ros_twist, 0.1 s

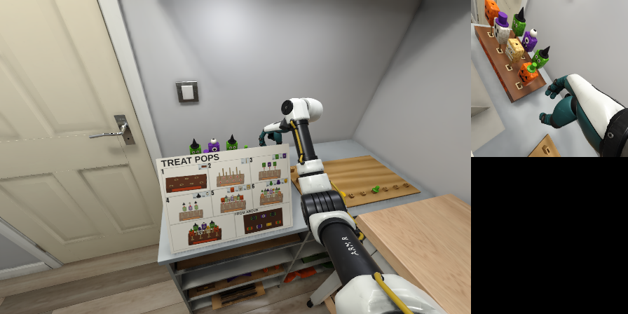R 610 -422 167, 0 2 -100, 93 37 1, 41, tips 15 19 125, 23 74 125, 7 74 125, -10 40 66, -22 39 59. Base. Head -23 33. Camera 116 -40 579, 72 -33 -61, -40 -92 3

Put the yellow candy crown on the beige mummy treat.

twist: {linear: {x: -0.150, y: -0.200, z: -0.073}, angular: {x: -0.03, y: 0.03, z: 0.52}}
gripper: {position: 0.040}
thumb: {thumb_x: 0.000, thumb_y: 0.000, thumb_z: 0.000}
index: {index_x: 0.000, index_y: 0.000, index_z: 0.000}
middle: {middle_x: 0.000, middle_y: 0.000, middle_z: 0.000}
ring: {ring_x: 0.000, ring_y: 0.000, ring_z: 0.000}
little: {little_x: 0.000, little_y: 0.000, little_z: 0.000}
cmd_vel: {linear: {x: 0.000, y: 0.000}, angular: {z: 0.00}}
head: {pan: 0.00, tilt: 0.00}
